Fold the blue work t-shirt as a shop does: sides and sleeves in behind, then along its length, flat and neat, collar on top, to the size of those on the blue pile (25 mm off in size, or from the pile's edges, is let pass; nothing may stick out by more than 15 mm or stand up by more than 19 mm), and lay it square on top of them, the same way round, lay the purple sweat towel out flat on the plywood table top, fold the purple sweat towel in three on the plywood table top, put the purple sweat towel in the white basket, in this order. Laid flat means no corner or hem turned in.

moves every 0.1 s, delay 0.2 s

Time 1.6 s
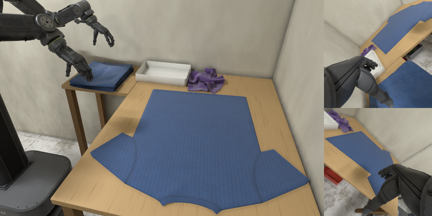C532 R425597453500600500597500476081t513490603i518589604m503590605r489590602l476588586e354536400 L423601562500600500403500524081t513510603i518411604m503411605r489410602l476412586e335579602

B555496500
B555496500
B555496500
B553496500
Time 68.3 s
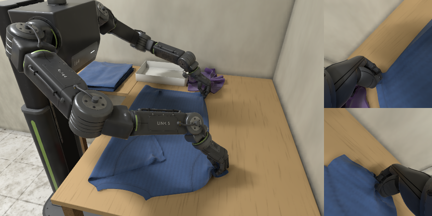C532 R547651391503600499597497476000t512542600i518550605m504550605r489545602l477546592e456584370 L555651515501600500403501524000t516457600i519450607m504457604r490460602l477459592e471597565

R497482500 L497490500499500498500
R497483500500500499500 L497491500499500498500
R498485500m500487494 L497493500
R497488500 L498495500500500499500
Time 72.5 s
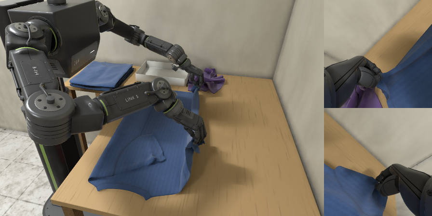C532 R527624396516599496596484476000t512543600i518550605m502550605r489543602l476544592e440574353 L546640517516599497404516523000t516457600i519450607m504457604r490460602l477459592e462592576

R468499507500500498500 L486499503500500497500
R468501507500500498500 L487500503499500497500
R468502507500500498500 L487500503
R468504507499500498500 L486502503499500498500
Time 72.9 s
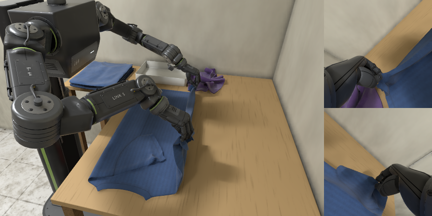C532 R517622398519598495595480476000t512543600i518550605m502549605r489543602l476544592e435574350 L542639518518598496405519523000t516457600i519450607m504457604r490460602l477459592e459591579

R469505507499500497500 L486502503500500498500
R469508507 L487502503500500497500
R470509507500500498500 L487503502499500497500
R472510507500500498500 L487504502499500497500
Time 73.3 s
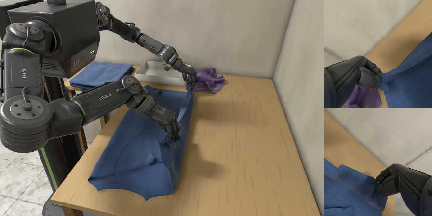C532 R507624401522597494595478476000t512543600i518550605m502549605r489543602l476544592e429575348 L538640519521598495405522523000t516457600i519450607m504457604r490460602l477459592e456589582

R473511506500500497500 L488504502
R475512506499500497500 L489504503500500498500
R476514505e491506499 L490504502500500498500
R478514504499500498500 L491505502499500498500
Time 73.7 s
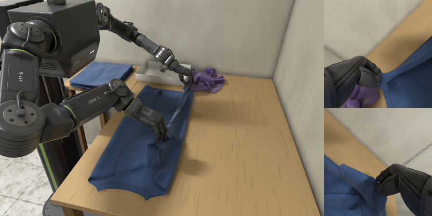C532 R498627403525597494594475476000t512543600i518550605m502549605r489543602l476544592e425578347 L534641520524597494406525523000t516457600i519450607m504457604r490460602l477459592e452589583

R480515504 L491505502499500498500
R482515504500500498500 L492506502499500497500
R484516504500500498500 L492506502
R486516503500500498500 L494506501500500498500
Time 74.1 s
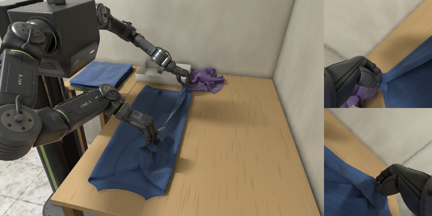C532 R490631405527596493593472477000t512543600i518550605m502549605r489543602l476544592e422580347 L532643521527596493407527523000t516457600i519450607m504457604r490460602l477459592e450588584

R487516503499500498500 L495505501500500498500
R489515502499500498500 L495505501500500498500
R490514502499500498500 L495505501500500498500
R492514501500500498500 L496505501500500498500e497502500
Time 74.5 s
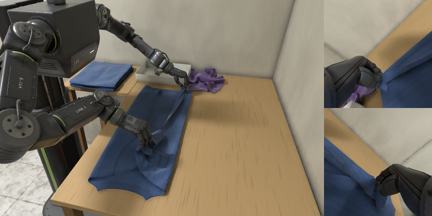C532 R486637406529595493592470477000t512543600i518550605m502549605r489543602l476544592e419583348 L530645521529595493407530523000t516457600i519450607m504457604r490460602l477459592e448589585

R493513501500500498500 L497505501e498502500
R495513501 L497504500500500498500e498502499
R496512500 L497504500
R497511500500500498500 L498504500
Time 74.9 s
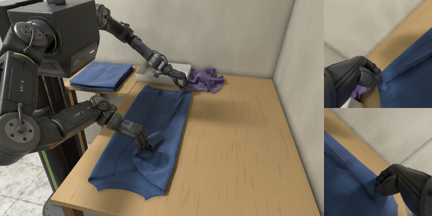C532 R483642406531595492592468477000t512543600i518550605m502549605r489543602l476544592e418586348 L529647522531595493408532523000t516457600i519450607m504457604r490460602l477459592e446590585

R497510500 L498504500499500499500
R498509500 L498503500
R498508500499500499500 L499503500
L499502500500500499500
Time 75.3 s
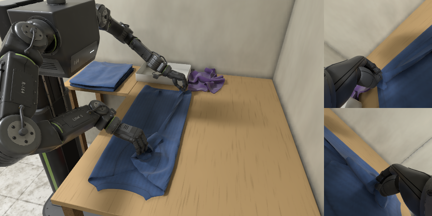C532 R483645406533594492591466477000t512543600i518550605m502549605r489543602l476544592e417588349 L528648522532594492408533523000t516457600i519450607m504457604r490460602l477459592e445591584

R499503500
hold
L499499500
hold
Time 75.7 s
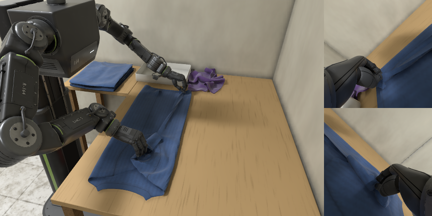C532 R482648406533594491591465477000t512543600i518550605m502549605r489543602l476544592e417589350 L528649522533594492409534522000t516457600i519450607m504457604r490460602l477459592e445592584

hold
hold
hold
R500499500
hold
R500500500
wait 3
R500499500 L500499500
R500498500t506523485i498479490m502489495r500501500l500501500 L500498500t502477485i497524488m500506496r500499500l500499500
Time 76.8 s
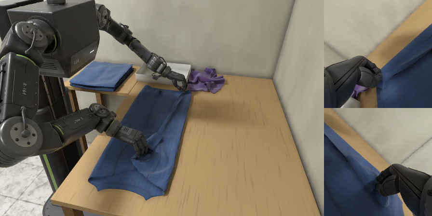C532 R483648406534594491591465477000t512543600i518550605m502549605r489543602l476544592e417589350 L528649522533594492409534523000t516457600i519450607m504457604r490460602l477459592e445592584

R501497499t503507497i499489496m501494498r500504500l500504500 L501497500t499493496i498513494m499500499r499495500l498494500
Rt501490503i499498499m501499499r500507500l500506500 Lt497508503i498504498m499496501r500493500l499490501
R501498499t500484504i498503500m500503500r500508500l501506500 L501497499t497517505i499498499m500491502r500492500l500489500
R500498500t501485504i499500500m500501500r500504500l500505500 Li499502499m500493502l501496500
R500498500t501483502i499505500m500505500r500506500l500507500 L501497499t498520503i500496499m500490501r500492500l501495499
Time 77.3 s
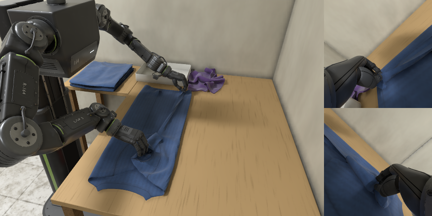C532 R483647406534594491591465477000t512538602i518550605m503549605r489547602l476549592e418589350 L529648522533594492409534523000t515459601i518449606m503455604r489455602l475452593e445592584

R500497500t500495501i500502500m500502500r500503500l500504500 Lt499505501i500499500m500498500r500497500l501498499
R501497499t500495500i500506500m500505500r500506500l500506500 L500497500t500505500i500494500m500495500r500493500l501493500
R501497499t500501500i500502500m500502500r500502500l500502500 L500497500t500498499i500498500m500499499r500497500l500497500
R501497500501500502500t500498500i500504500m500504500r500504500l500504500e505495498 L500496500500500502500t500502499i500495500m500496500r500495500l500495500
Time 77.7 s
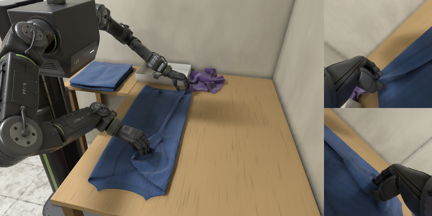C532 R483647406534594491591465477018t513523605i517553605m503553605r489553602l477555592e418589350 L529648521533594492409534522018t512477605i518448605m503446606r490448602l477446592e445592584

R502495500501500504500t500499500i500501500m500501500r500502500l500502500 L500495499501500504500t500500499i500499500m500499500r500499500l500499500
R503494500502500506500t500497500i500504500m500504500r500504500l500504500 L500493499502500506500t500504500i500496500m500496500r500496500l500496500
R505492500502500508500t500499500i500501500m500501500r500501500l500501500 L500492498502500508500t500502500m500498500
R505490500503500510500t500496500i500504500m500504500r500504500l500504500 L499490499502500510500t500505500i500495500m500496500r500495500l500495500
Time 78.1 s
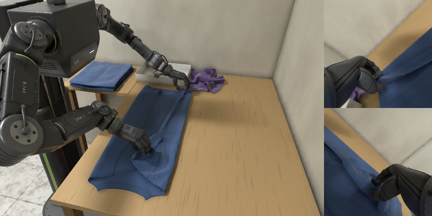C532 R484646406531595492592468477022t513522605i517557605m503557605r489557602l477559592e419588349 L529647521531595493408532523021t512477604i518444605m503444605r490444602l477442592e446591584

R506489500503500512500t500498500i500501500m500501500r500501500l500501500 L499489499502500512500t500502500i500498500m500498500r500498500l500498500
R507488500503500513500t500495500i500505500m500505500r500505500l500505500 L499488498503500513500t500505500i500496500m500495500r500496500l500496500
R508488500503499513500t500499500i500501500m500501500r500501500l500501500 L500488498503500514500t500502500i500498500m500498500r500498500l500498500
R508488500503499514500t500495500i500505500m500505500r500505500l500505500 L499488498503500514500t501505500i500495500m500495500r500495500l500495500
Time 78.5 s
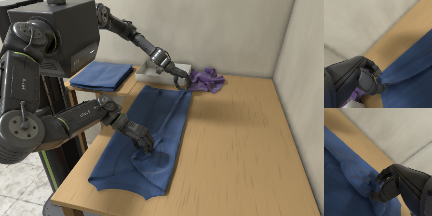C532 R486643406520598495595480476028t513519605i517560605m503560605r489560602l477562592e421585349 L529644521520598495405520523029t512481604i518440605m503440605r490439602l477438592e451587585

R508489500504500515500t500499500i500501500m500501500r500501500l500501500 L499488498503500514500t501502500i500498500m500498500r500498500l500498500
R508491501504500515500t500494500i500506500m500506500r500506500l500506500 L499491498504501514500t500505500i500495500m500495500r500495500l500495500
R508494501504500514500t500499500i500501500m500501500r500501500l500501500 L499495498504501515500t500502500i500498500m500498500r500498500l500498500
R508497500503500513500t500494500i500506500m500506500r500506500l501505500 L500498498503501514500t500505500i500495500m500495500r500495500l500495500
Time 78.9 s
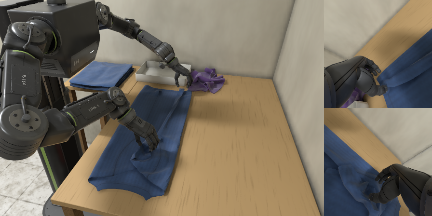C532 R488639406504600499597496476035t513515605i517563605m503563605r489564602l476566592e425581348 L529640520504600499403504523037t513485604i518436605m503436605r490435602l477434592e456585584

R507498500503500513500t500499500i500501500m500501500r500501500l501501500 L500499497503500513500t500502500i500498500m500498500r500498500l500499500
R506499500503500512500t500494500i500505500m500505500r500505500l500505500 L499499498502500512500t500505500i500496500m500496500r500496500l501497500
R506499500503500511500t500498500i500501500m500501500r500501500l500501500e513493503 L499499498502500510500t500502500i500498500m500499500r500499500
R504500500502499509500t500495500i500504500m500504500r500504500l500503500e512492503 L499499499502500509500t500504500i500497500m500497500r500497500l500496500
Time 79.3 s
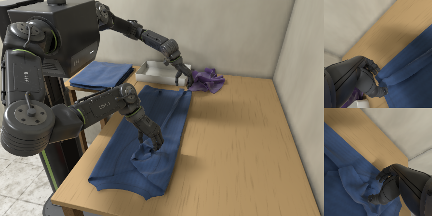C532 R491638407488599503596512476044t512511605i518568605m503568606r489568602l477570592e429579349 L528640520488599503404488524045t513489604i518432605m503431605r490431602l476430592e460586581

R503499500502500507500l500502500e511490502 L499499499502500507500i500498500
R502499500 L499499499
R501499500501500502500 Lr500499500
Rl500501500
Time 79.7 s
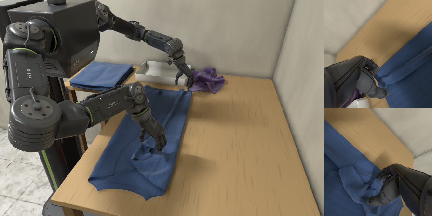C532 R492638407478597506595523477052t512507605i518571606m503571606r489572602l477574592e433576350 L528640520478597505405477523052t512493604i518429605m503429605r489428602l477425592e463587578

Rl501500500
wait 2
R499501500 L500500500
Re501499501 Le501498498
Re501496502 L499500500e501495498
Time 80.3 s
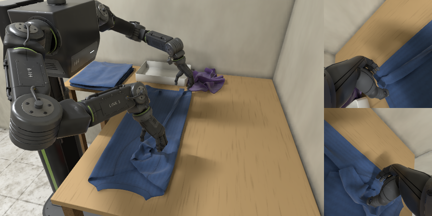C532 R492638407477597506594524477053t512506605i518572606m503572606r489572602l477574592e434575350 L528640519477597506406476523052t512493604i518428605m503428605r489428602l477425592e464588578

Re501493503 Le500491497
Re501490504 Le499489496
Re501488504 L499500500500500500500e499487495
Re501487505 Le499486494
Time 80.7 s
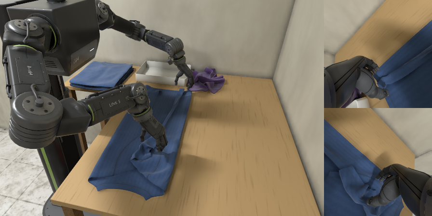C532 R492638407477597506594524477053t512506605i518572606m503572606r489572602l477574592e434574350 L528640519477597506406476523052t512493604i518428605m503428605r489428602l477425592e464586578

Re501486505 Le499486494
Re501487505 L499499500e499486494
Re501488505 Le499487494
R499499500e501490504 Le499489495
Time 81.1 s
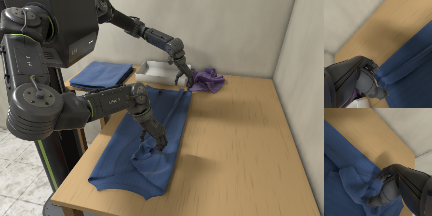C532 R492639407477597506594524477053t512506605i518572606m503572606r489572602l477574592e434570352 L528640520477597506406476523052t512493604i518428605m503428605r489428602l477425592e463581576

Re501492503 L499499500e499492496
Le500495497
hold
hold
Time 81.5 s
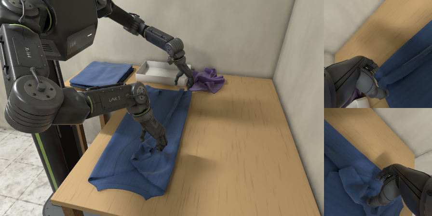C532 R492639407477597506594524477053t512506605i518572606m503572606r489572602l477574592e435566353 L528640520477597506406476523052t512493604i518428605m503428605r489428602l477425592e463577575

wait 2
R499500500 L499500500
R499501501 L498501499
R499503502 L498503498
R499504502 L498504498
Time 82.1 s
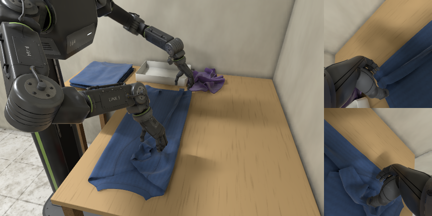C532 R492639407477597506594524477053t512506605i518572606m503572606r489572602l477574592e435565353 L528640520477597506406476523052t512493604i518428605m503428605r489428602l477425592e463577574

R499504502 L499504498
R500504502 L499505499
R500505503499500500500 L498505499
R499505503 L498505499
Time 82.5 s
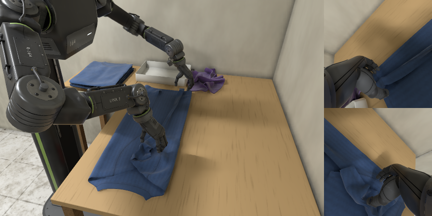C532 R492640407477597506594524477053t512506605i518572606m503572606r489572602l477574592e435566354 L528641519477597506406476523052t512493604i518428605m503428605r489428602l477425592e463578574

R499506503 L498505498
R499506502 L498505498
R499507502 L498506498
R498507502 L498506498
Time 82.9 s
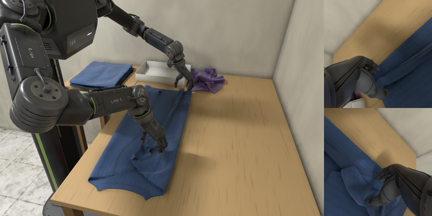C532 R493642408477597505594524477053t512506605i518572606m503572606r489572602l477574592e436568355 L528643518477597506406476523052t512493604i518428605m503428605r489428602l477425592e463579573

R497507503 L497505499
R496507503 L497505499
R495508503 L495505500
R493508503 L494505500
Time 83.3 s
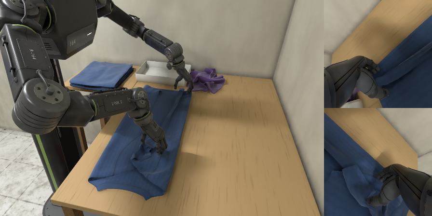C532 R492645409477597506594524477053t512506605i518572606m503572606r489572602l477574592e436569356 L527646518477597506406476523052t512493604i518428605m503428605r489428602l477425592e462580572

R491506503 L493503501
R489503503 L492501501
R486500503t500503500i500498500m500498500r500496500l499497500 L491500502
R484499503t501509500i500495500m500497500r500494500l499494500 L490499502
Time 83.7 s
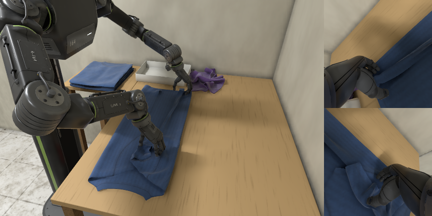C532 R490647410477597505594524477053t512506605i518572606m503572606r489572602l477574592e436571356 L526647518477597506406476523052t512493604i518428605m503428605r489428602l477425592e462580573

R483499504t501515498i500492499m500495499 L489499502
R482499504t501512498m500495499r500495500l500495499 L489499502
R482499505i500494499m500494499r500493500l500493500 L488500502
R481499505t500501500i500496500m500494500r500492500l500492500e496500498 L489500503
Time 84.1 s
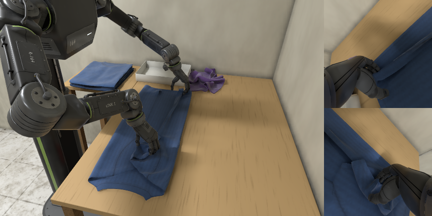C532 R485647412477597506594524477038t513516604i518566605m503568605r489567602l477568592e434571356 L523647519477597506406476523052t512493604i518428605m503428605r489428602l477425592e460579574

R481499505t499498500r500493500 L489499502
R482499504t499489501i500508501m500506501r500509500l500509500 L489499503
R483500504t499487501i500511501m500510501r500512500l500513500 L489500502
R483500504m500509500r500512500 L489500502
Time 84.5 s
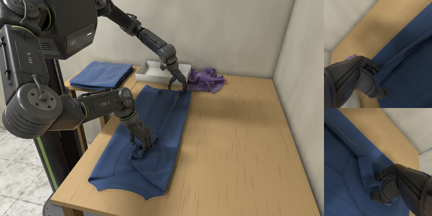C532 R480647413477597505594524477030t513519603i517561605m503562605r489559602l476560592e432572355 L519647520477597506406476523052t512493604i518428605m503428605r489428602l477425592e458578576

R484500505l501505499 L489501502
R484500505 L490501502
R484501504 L490501502
R484501504 L490501502
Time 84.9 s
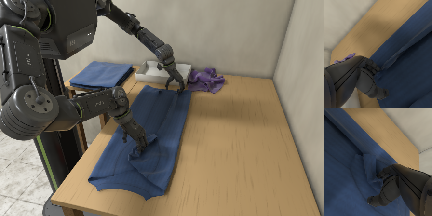C532 R474647415477597505594524477052t512507604i518572606m503572605r489572602l477573592e429572354 L516648520477597506406476523052t512493604i518428605m503428605r489428602l477425592e456577578

R484501504 L490500502
R483500504 L490499502
R483500504 L490499502
R484500503 L490500502
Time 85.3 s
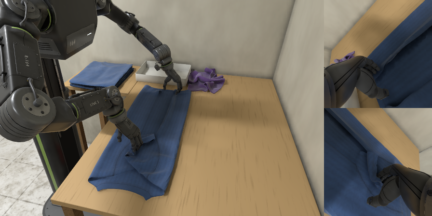C532 R469647416477597506594524477053t512507604i518572606m503572605r489572602l477574591e427573354 L513648521477597506406476523052t512493604i518428605m503428605r489428602l477425592e455576579

R484501504 L490500502
R484501504e498501500 L491500502
R485501504 L491500502
R486500503 L491500502
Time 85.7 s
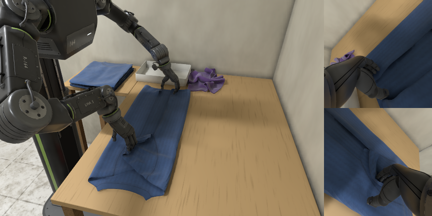C532 R464647418477597506594524477053t512507604i518572606m503572605r489572602l477574591e425574354 L510648522477597506406476523052t512493604i518428605m503428605r489428602l477425592e454575581

R486501503 L491500502
R486500503 L491499501
R487501503 L492500501
R488501502 L493500501
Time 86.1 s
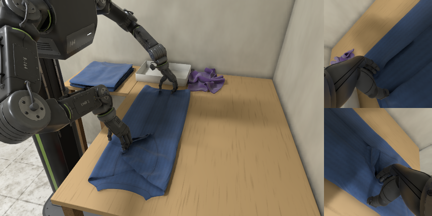C532 R460648419477597505594524477053t512507604i518572606m503572605r489572602l477574591e424575353 L507648523477597506406476523052t512493604i518428605m503428605r489428602l477425592e452573582

R489500502 L493499501
R489500502 L494499501
R490500502 L494499501
R491501502 L495500501
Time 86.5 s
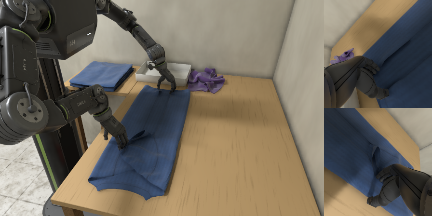C532 R456648420477597506594524477053t512507604i518572606m503572605r489572602l477574591e423576354 L505648523477597506406476523052t512493604i518428605m503428605r489428602l477425592e451572583

L496500501
hold
hold
R499499500 L499499500
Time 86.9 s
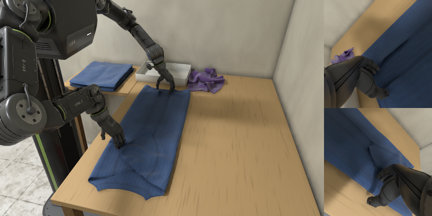C532 R454648420477597506594524477053t512507604i518572606m503572605r489572602l477574591e421577354 L504648524477597506406476523052t512493604i518428605m503428605r489428602l477425592e451572584

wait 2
R500496499i500499500 L497494497500502499500
R500491498500499499500 L495490495500503498500t500499500i500501500m500501500r500501500
R501487497500498498500 L494485492499504497500
R502485497500497498500t500501500i500499500m500499500r500499500l500499500 L493482491499505496500r500502500l500502500
R502483497499497498500t500505500 L493480489499506496500t500499500r500501500l500501500
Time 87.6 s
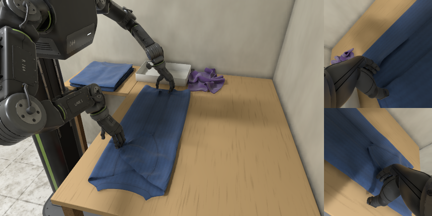C532 R454647420477597505594524477053t512507604i518572606m503572605r489572602l477574591e421576353 L503647523478597506406477525052t512493604i518428605m503428605r489428602l477425592e451571584

R503482497499497497500t500502500l500499500 L492480488499507496500t500499500r500501500l500501500
R503482496499497497500t500504500i500499500m500499500 L491482486498507495500t500494500i500503500m500502500l500501500
R504483495500496497500t500499500r500499500l500499500 L490484485498508495500t500499500i500501500m500501500
R504485494500496497500 L489487482498508496500
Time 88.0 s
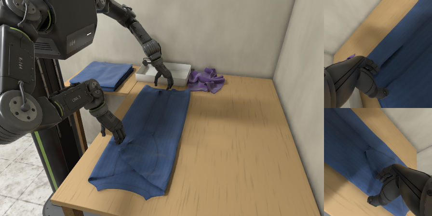C532 R455642419479598504596521480049t512509604i517571606m503571605r489571602l477573591e420573352 L501641520482598506407481531051t513492604i518429605m503429605r489429602l477427592e450568586

R505487494500494497500e498486493 L489489479499509498500
R507488493500493497500 L489490476499510499500
R508489492500491497500 L488490474499510499500
R508490490501489498500 L487490472498511499500
